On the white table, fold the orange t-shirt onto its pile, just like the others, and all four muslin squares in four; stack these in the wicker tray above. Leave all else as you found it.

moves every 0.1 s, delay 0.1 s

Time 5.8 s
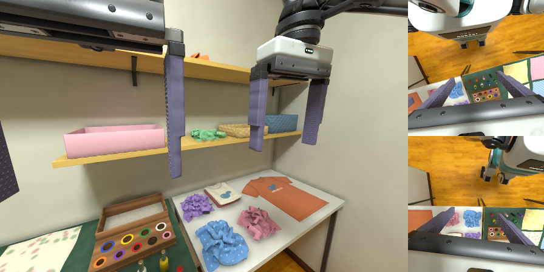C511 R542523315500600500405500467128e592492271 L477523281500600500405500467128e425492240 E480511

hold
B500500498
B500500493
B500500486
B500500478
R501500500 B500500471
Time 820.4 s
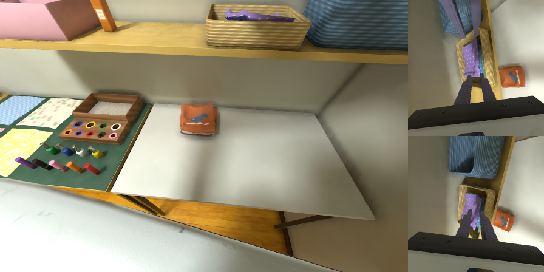C552 R554508345498567574492574433024e600515268 L521507349527567569492574433025e437500305 E514552

R502492473502500500540e516489483 L488493475502500500529
R502495473502500500500e516491483 L487495475503500500500
R502498474502500500517e515494484 L486497476502500499514e485493493
R502501475502500500500e513497486 L485500477501500500500e480489488
R503502476501500499514e513497485 L483503477501500500513e480490488
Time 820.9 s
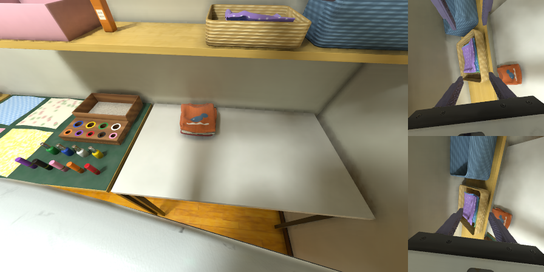C552 R555505331499563578492577437077e609511259 L514505336528563573493577436078e430497302 E514552

R503505476e513498485 L481505478e480494490
R503507477500499500513e513499484 L480507480500500500513e477494487
R504510478501500500500e514503485 L479510481501500500500e477497488
R504511479501500500506 L479511481501500500506
R503510484 L482510486
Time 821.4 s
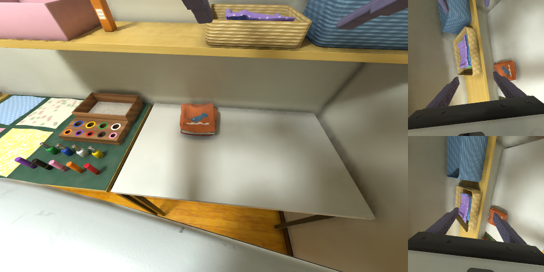C552 R556509318499561579493579439110e616511251 L503508325529560574493579439110e417493296 E514552

R503508490 L488508492
R502505496 L494505496
hold
hold
hold
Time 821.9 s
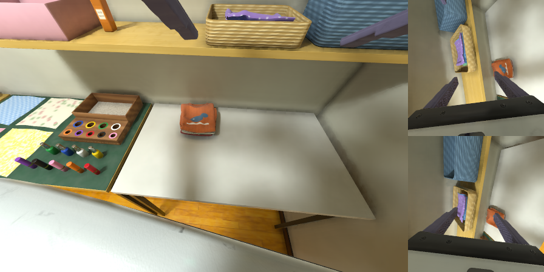C552 R557511314499561579493579439110e619513248 L498511321529561574493579439110e412495295 E514552

hold
hold
hold
hold
hold
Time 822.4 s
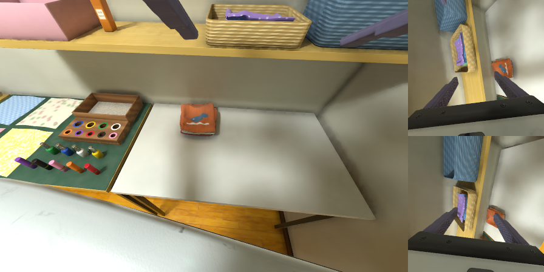C552 R557511314499561579493579439110e619512248 L498511321528561574493578438110e412495295 E514552

done
